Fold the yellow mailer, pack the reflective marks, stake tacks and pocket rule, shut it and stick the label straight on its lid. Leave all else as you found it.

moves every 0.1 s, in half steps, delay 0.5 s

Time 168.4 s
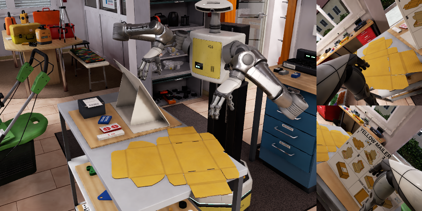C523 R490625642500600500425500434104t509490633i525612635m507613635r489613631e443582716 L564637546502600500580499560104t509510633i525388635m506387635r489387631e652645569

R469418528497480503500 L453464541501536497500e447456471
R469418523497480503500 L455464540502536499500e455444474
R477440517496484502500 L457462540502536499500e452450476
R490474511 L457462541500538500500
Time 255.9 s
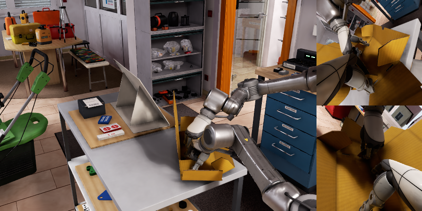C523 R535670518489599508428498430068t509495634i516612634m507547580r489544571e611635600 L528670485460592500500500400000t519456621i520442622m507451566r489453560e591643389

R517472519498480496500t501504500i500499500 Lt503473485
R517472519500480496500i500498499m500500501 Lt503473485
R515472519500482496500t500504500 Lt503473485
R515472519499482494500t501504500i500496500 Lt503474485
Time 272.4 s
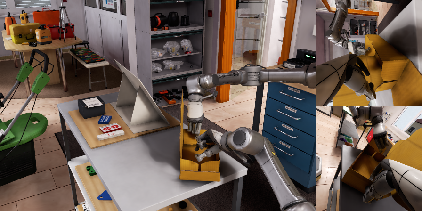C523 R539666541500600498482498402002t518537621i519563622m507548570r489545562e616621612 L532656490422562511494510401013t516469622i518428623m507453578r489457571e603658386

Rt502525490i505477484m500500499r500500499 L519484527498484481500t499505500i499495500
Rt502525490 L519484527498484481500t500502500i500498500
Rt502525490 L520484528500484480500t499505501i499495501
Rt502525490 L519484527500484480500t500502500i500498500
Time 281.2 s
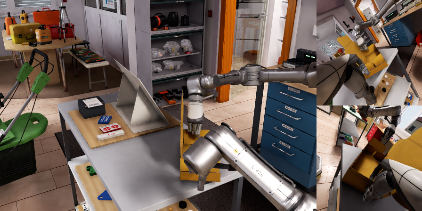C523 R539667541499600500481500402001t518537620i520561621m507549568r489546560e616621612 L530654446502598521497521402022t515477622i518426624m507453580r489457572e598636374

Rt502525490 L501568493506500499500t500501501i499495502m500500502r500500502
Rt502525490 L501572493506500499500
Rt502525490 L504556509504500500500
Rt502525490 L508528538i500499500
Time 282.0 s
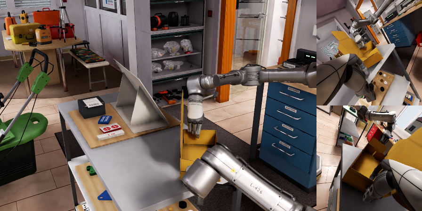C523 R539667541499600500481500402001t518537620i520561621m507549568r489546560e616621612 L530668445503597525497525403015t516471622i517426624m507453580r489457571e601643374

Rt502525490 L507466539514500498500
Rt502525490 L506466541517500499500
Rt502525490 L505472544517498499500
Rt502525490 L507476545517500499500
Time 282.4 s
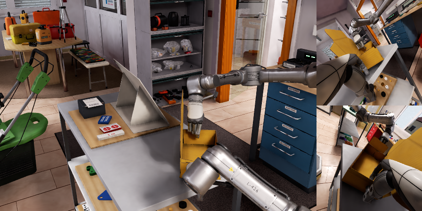C523 R539667541499600500481500402001t518537620i520561621m507548568r489546560e616621612 L531670457504596528497528404017t516472622i517426624m507453580r489457572e601647378

Rt502525490 L508484547517500499500
Rt502525490 L507490549514500498500i499498501
Rt502525490 L506496546513500499500i499497501
Rt502525490 L505500531509500500500
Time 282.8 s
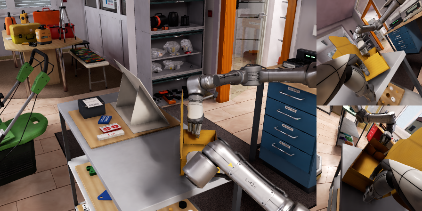C523 R539667541499600500481500402001t518537620i520561621m507548568r489546560e616621612 L532663466504592539497539408016t516472622i518427623m507453580r489457572e599649382

Rt502525490 L504502518506500499500
Rt502525490 L502502514504500500500
Rt502525490 L504506518506500499500i500501500
Rt502525490 L505508522506500499500t500499501
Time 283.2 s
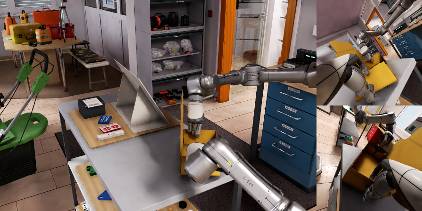C523 R539667541499600500481500402001t518537620i520561621m507549568r489546560e616621612 L533660476506587549498549413016t516472622i518427623m507453580r489457572e599653387

Rt502525490 L504510524t500497501i500504500
Rt502525490 L501514530498500501500t500497501i501504499r500500499
Rt502525490 L499520531489500501500t501490499i502511496m500500497r500500497
Rt502525490 L501526530477500502500t501482497i503518492
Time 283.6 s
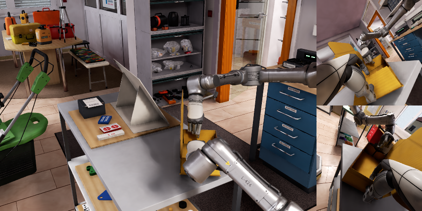C523 R539667541499600500481500402001t518538620i520561621m507549568r489546560e616621612 L534660481506585553498553415018t516473622i517425624m507453580r489457572e599655390

Rt502525490 L503530525467500504500t501483498i503516493m500500496r500500497
Rt502525490 L505532522464500503500t501486499i502511496m500500497r500500497
Rt502525490 L506534519464500503500t500494502i500501502m500500497r500500497
Rt502525490 L507536516466500502500t498509505i497487507m500501504r500500504
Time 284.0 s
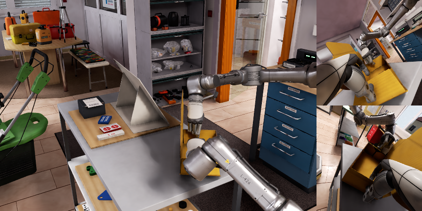C523 R539667541499600500481500402001t518537620i520560621m507549568r489546560e616621612 L534659484505585552498552415015t516472620i518428624m507453580r489456571e598655392

Rt502525490 L508538512469500503500t498507506i498490506m500500505
Rt502525490 L508540507472500502500t498507505i498492506r500500504
Rt502525490 L508542503480500500500t499500503i499499504m500499500r500500499
Rt502525490 L508542503487500500500t500490500i501506501m500500497r500500497
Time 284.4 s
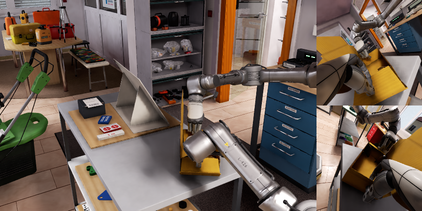C523 R539667541499600500481500402001t518537620i520560621m507549568r489546560e616621612 L533661485503595530497530405000t519458616i521445617m507453575r489456567e592648394

Rt502525490 Lt501481495i502513495r500500497
Rt502525490 L507542501494502501500t501480495i502513495m500500497r500500497
Rt502525490 L507544501493502499500t501480494i502513494m500500497r500500497
Rt502525490 L507544501491500500500t501480494m500500497r500500497
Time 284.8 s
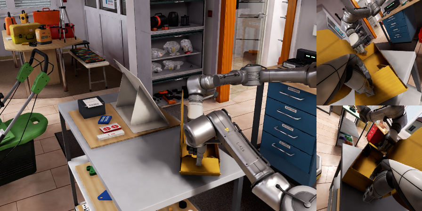C523 R539667541499600500481500402001t518538620i520561621m507549568r489546560e615621612 L533662486501600509497509400000t518460617i521446616m507454579r489457571e587641397

Rt502525490 Lt501479494m500500497r500499497
Rt502525490 Lt501479494m500500497r500499497
Rt502525490 Lt501479494m500500497r500499497
Rt502525490 Lt501479494m500500497r500499497
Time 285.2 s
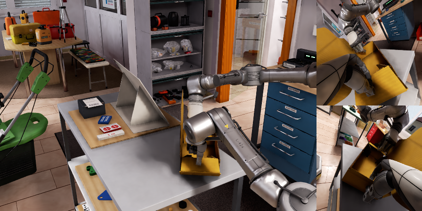C523 R539667541499600500481500402001t518538620i520561621m507549568r489546560e615621612 L533662486500600505497505400000t518460617i522448616m507453576r489457567e586639398

Rt502525490 Lt501479494m500499497
Rt502525490 L506542499t501479494r500499498
Rt502525490 L506538499t501479494r500498499
Rt502525490 L506534499t501481495i502511496m500499499
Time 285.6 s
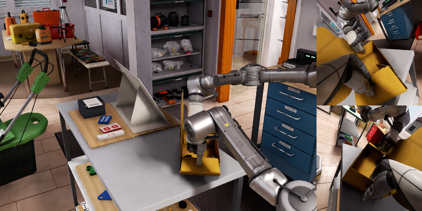C523 R539667541499600500481500402001t518538620i520561621m507549568r489546560e615621612 L533661486500600504497503400000t518460617i521448616m507453572r489456563e585638398

Rt502525490 L506530499t501483496i502510497
Rt502525490 L506526499t500487498i500504499m500499499
Rt502525490 L506524499t500492500i500500502
Rt502525490 L506520499504500500500t500493500i500499502m500500501r500501501
Rt502525490 L504518498521500497500t499498502i498494504m500500502r500502504
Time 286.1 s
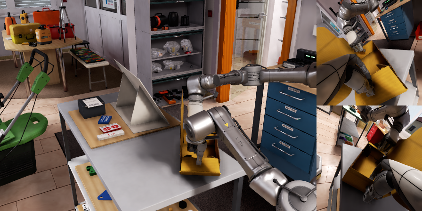C523 R539667541499600500481500402001t518538620i520561621m507549568r489546560e615621612 L533661486500600503497503400000t518460618i521448616m507452569r489454560e585638398

Rt502525490 L504516498533500496500t499505503i498487506m500501506r500504508
Rt502525490 L504512498538500496500t498507504i497485506m500501507r500502507
Rt502525490 L504510500538500496500t498509504i497484506r500501506
Rt502525490 L504510498537500494500t498509504i497485505r500500504
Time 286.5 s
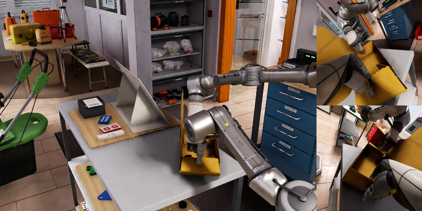C523 R539667541499600500481500402001t518538620i520561621m507548568r489546560e616621612 L533661486500600503497503400000t518460618i521448617m507451568r489453560e585638398

Rt502525490 L502512499537500494500t498510504i499493501m500500502
Rt502525490 L502512499538500496500t498511505i500499500m499500505
Rt502525490 L502512499540500495500t497512505
Rt502525490 L501512502540500495500t497513505
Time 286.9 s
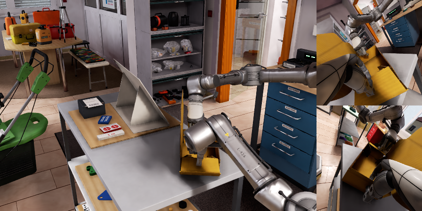C523 R539667541499600500481500402001t518538620i520560621m507548568r489546560e616621612 L534661486502597523497524403000t518461619i520441620m507452573r489457567e590645395

Rt502525490 L501516502531500497500m500500501
Rt502525490 L500520504518500496500t498511503
Rt502525490 Lt498511502
Rt502525490
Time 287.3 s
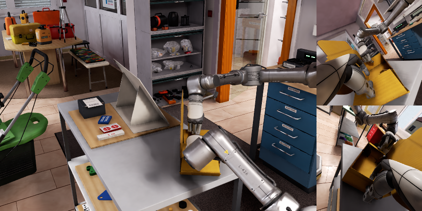C523 R539667541499600500481500402001t518538620i520561621m507549568r489546560e616621612 L534659486505588548498548412008t517465620i518428624m507453577r489457571e596653393

Rt502525490
Rt502525490
Rt502525490 L501526508498500501500t498508502
Rt502525490 L501530508486500502500
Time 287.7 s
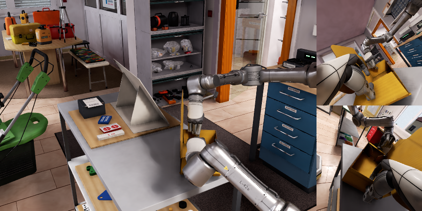C523 R539667541499600500481500402001t518538620i520560621m507549568r489546560e616621612 L534657486507577564499564423012t516469623i518428624m506453580r489457571e599659394

Rt502525490 L501532511475500503500e485478496
Rt502525490 L501532513470500503500t498509504
Rt502525490 L501532513470500503500t498510505
Rt502525490 L503534512470502503500t498511506
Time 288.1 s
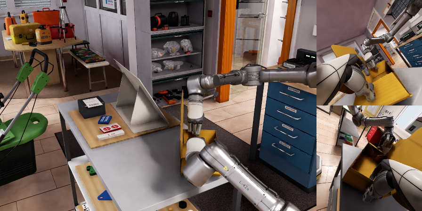C523 R539667541499600500481500402001t518538620i520560621m507549568r489546560e616621612 L534657486507577564499564423014t516470622i518428624m507453580r489457571e599659395

Rt502525490 L502538510470502503500t499506503i500501499
Rt502525490 L502540510469500503500t499501502i500505498m500500499
Rt502525490 L503542507470500503500t500495501i502511496m500500497r500500498
Rt502525490 L502542505475500503500t500486499i503519492m500500496r500500497
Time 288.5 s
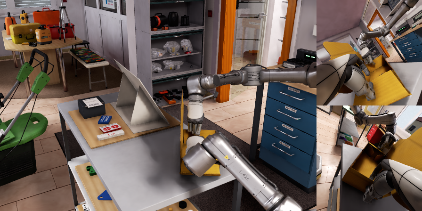C523 R539667541499600500481500402001t518538620i520560621m507549568r489546560e616621612 L534659486505587549499549413011t517468620i518428624m507453580r489457571e596653393

Rt502525490 L504540505478500501500t500486499i503517492r500500497
Rt502525490 L507540506480500500500t501482496i504517490m500500497r500500497
Rt502525490 L507540506485502500500t500486498i502514493m500500497r500500497
Rt501525490 L506540504489500501500t500489500i502511496m500500497r500500497
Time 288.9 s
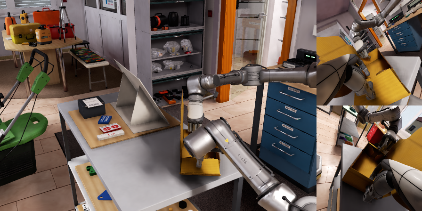C523 R539667541499600500481500402000t518538620i520560621m507549568r489546560e615621612 L534661486503596527497527404009t517466618i518430623m507453580r489457571e590645394

Rt501525490 L505540502494500501500t499495502i501507498m500500497r500499497
Rt501525490 L505542502494500501500t499499503i501503500m500499498
Rt501525490 L505542502493500499500t499502504i500500501m500499500r500499500
Rt501525490i504480486 L505542502493500499500t498505505i499497502m500500502r500500502
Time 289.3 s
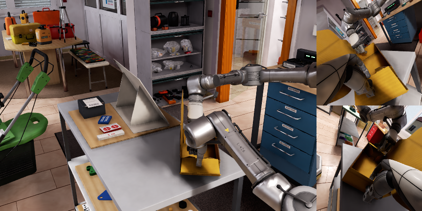C523 R539667541499600500481500402000t518538620i520560621m507549568r489546560e615621612 L533662485501599510497510401000t518461617i520439620m507453576r489457568e587640396

Rt501525490 Lm500501503
Rt501525490 Lt498504505i499500501m500501503r500500502
Rt502525490 Lt498503505i500502500
Rt502525490 Lt498503505
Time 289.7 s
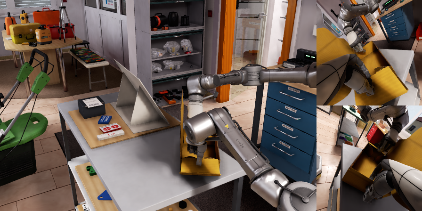C523 R539667541499600500481500402000t518538620i520560621m507549568r489546560e615621612 L533662485500600505496505400000t519459616i520440620m507453572r489456564e586638397

Rt502525490 Lt498502504i500503499
Rt502525490 L506536504t499501504i501504499m500499500
Rt502524490 L506524504t499500504i501505498
Rt502524490 L505512502t499499504i501505498m500499499r500500499
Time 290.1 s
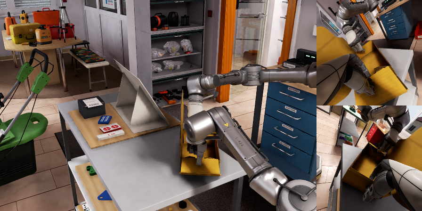C523 R539667541499600500481500402000t518538620i520560621m507549568r489546560e615621612 L533662485500600503496503400000t519458616i519437621m507453575r489456566e585637398

Rt502524490 L506500499t499498503i501506498m500500499
Rt502524491 L506484495t499496502i501506498
Rt502524491 L506466489t499496501i500504499m500500498r500500498
Rt502524491 L507442477504498500500t499498500i500503498m500500499r500500499
Rt502524490 L511420466511498499500t499503501i500497500m500500502r500500502
Rt502524490 L507426444514500498500t499506502i499493502m500502504r500501506
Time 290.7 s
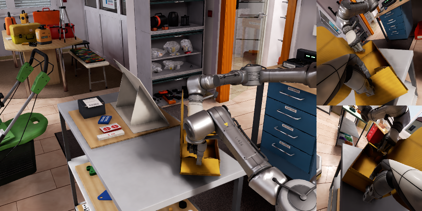C523 R539667541499600500481500402000t518538620i520560621m507549568r489546560e616621612 L533662486500600502496502400000t519459617i520440621m507453575r489455566e585637398

Rt502524490 L498454419516500497500t498511502i498487503m500502505r500501506
Rt502524490 L486490401518500496500t499506502i499493502m500501504
Rt502524490 L478514394519500498500t499506501i499494501
Rt502524490 L482520416513500499500t499506500i499495500
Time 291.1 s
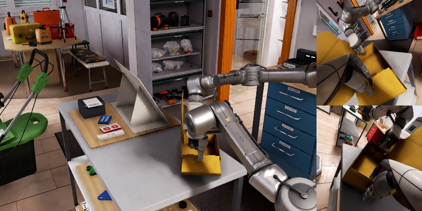C523 R539667541499600500481500402000t518538620i520561621m507549567r489546560e616621612 L534654483500600503497503400000t518458620i520442621m507453573r489455565e585634395

Rt502524490 L492512458m500499501
Rt502524490 Lm500499501
Rt502524490 Lt500501500
Rt502524491
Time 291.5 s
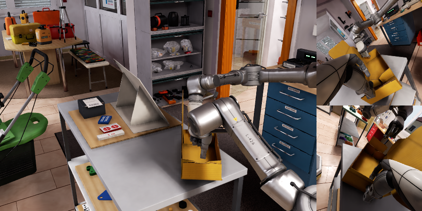C523 R540667541499600500481500402000t518538620i520560621m507549567r489546560e616621612 L534644469501599515497515401007t517467622i518431623m507455578r489457571e590632384

Rt502524491
Rt502524491
Rt502524491 L500502500
Rt502524491
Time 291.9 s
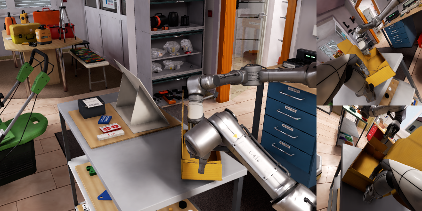C523 R540667541499600500481500402000t518538620i520560621m507549567r489546560e616621612 L531647458502598521497521402016t516472622i517427623m507454580r489456571e594634378

Rt502524491
Rt502524491
Rt502524491
Rt502524491 L502502499502500499500t500499500i500501500
Rt502524491 L503522497514500498500t500497500i500503499
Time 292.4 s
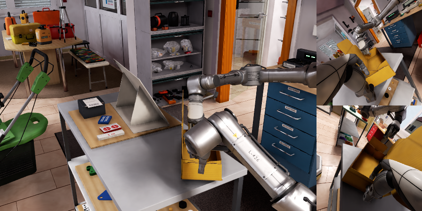C523 R540667541499600500481500402000t518538620i520560621m507549567r489546560e616621612 L531647458502598520497520402016t516472622i517426623m507453580r489456571e594634378

Rt502524491 L504544494525500497500t500499500i500501500
Rt502524491 L505556491531498497500t500498500i500502500
Rt502524491 L505558491531498497500t500495499i501505499m500500498r500500498
Rt502524491 L505558491531498497500t500499500i500501500m500499500r500500501
Rt502524491 L506558493531498497500t500496499i500504499m500500499r500500499
Rt502524491 L504558500530500497500t500501501i500499501m500500502r500500501
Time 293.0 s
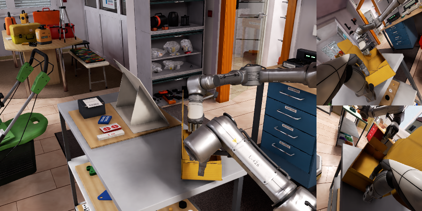C523 R540667541499600500481500402000t518539620i520561621m507549567r489546560e616621612 L531650458503596527497527404014t516471622i518428623m507453580r489456571e595636378

Rt502524491 L505558506526500499500i500499501
Rt502524491 L503556512523500498500r500500501
Rt502524491 L502552514519500498500t500501500
Rt502524491 L504524523513500499500
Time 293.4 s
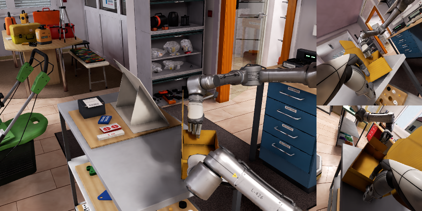C523 R540667541499600500481500402000t518539620i520561621m507549567r489546560e616621612 L532662457505587548500548412010t517468622i518430623m507453579r489457571e603649378

Rt502524491 L505494531
Rt502524491 L505472531
Rt502524491 L504466529e486488502
Rt502524491 L505466531
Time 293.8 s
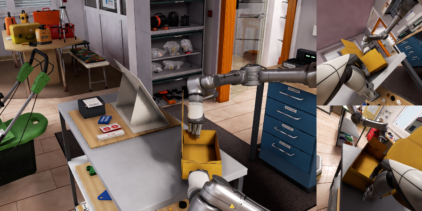C523 R540667541499600500481500402000t518539620i520560621m507549567r489546560e616621612 L533674459506577564501564423011t517468622i518429624m507453580r489456571e608661382

Rt502524491 L505466535i499495501
Rt502524491 L506470537i499496501
Rt502524491 L506472537i499496501
Rt502524491 L505478531
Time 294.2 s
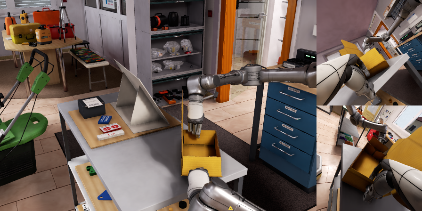C523 R540667541499600500481500402000t518538620i520560621m507549567r489546560e616621612 L533672464506574567501567426010t516469622i518432623m507453580r489456571e609664385

Rt502524491 L504484524i500499501
Rt502524491 L502484519497500499500
Rt502524491 L502484519496500500500t500499500i500501500
Rt502523491 L504484518
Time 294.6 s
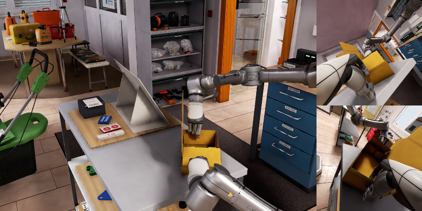C523 R540667541499600500481500402000t518539620i520560621m507549567r489546560e616621612 L534666471506574567501567426011t516469622i518430623m507453581r489456571e607662386

Rt502523491 L503486521
Rt502523491 L504490523
Rt502523491 L504496527i500499501
Rt502523491 L504500527
